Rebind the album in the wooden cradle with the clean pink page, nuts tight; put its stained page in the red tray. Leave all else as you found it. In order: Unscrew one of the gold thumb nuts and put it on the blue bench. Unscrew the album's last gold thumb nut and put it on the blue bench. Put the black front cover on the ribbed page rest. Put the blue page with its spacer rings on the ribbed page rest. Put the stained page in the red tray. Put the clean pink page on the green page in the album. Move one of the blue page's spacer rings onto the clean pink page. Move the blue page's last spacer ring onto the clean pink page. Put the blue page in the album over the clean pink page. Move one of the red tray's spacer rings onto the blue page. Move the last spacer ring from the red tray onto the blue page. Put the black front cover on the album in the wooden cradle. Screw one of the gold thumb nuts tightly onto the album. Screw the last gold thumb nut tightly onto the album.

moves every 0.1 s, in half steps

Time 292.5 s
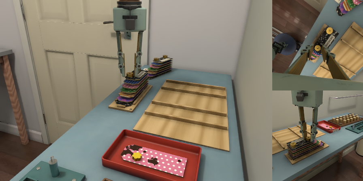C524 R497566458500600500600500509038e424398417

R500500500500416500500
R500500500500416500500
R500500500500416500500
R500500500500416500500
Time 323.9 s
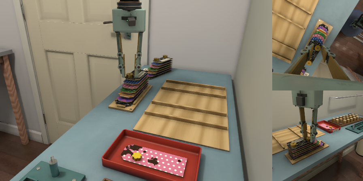C524 R497566458500600500400500492038e424398417

R500500500500416500500
R500500500500416500500
R500500500500416500500
R502500499500416500500
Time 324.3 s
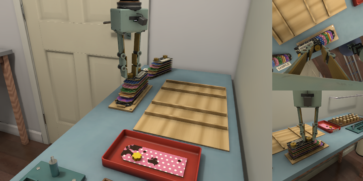C524 R497566458500600500418500443038e424398417

R500500500500416500500
R498498501500416500500
R500500500500416500500
R500500500500416500500
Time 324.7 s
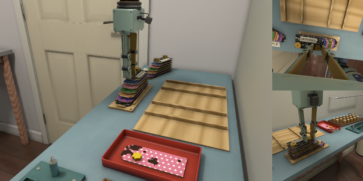C524 R497566458500600500465500406038e424398417

R500500500500416500500
R500500500500418500500
R500500500500444500500
R500500500500476500500
